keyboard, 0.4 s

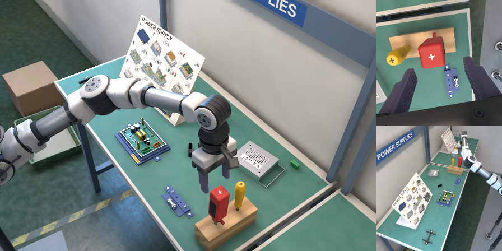R 74 817 631, 7 99 -10, -77 -1 -64, 64. Base. Camera 1094, 0 70 72, 100 0 0

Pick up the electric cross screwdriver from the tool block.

> d11 f21 w1 i4 e3 j3
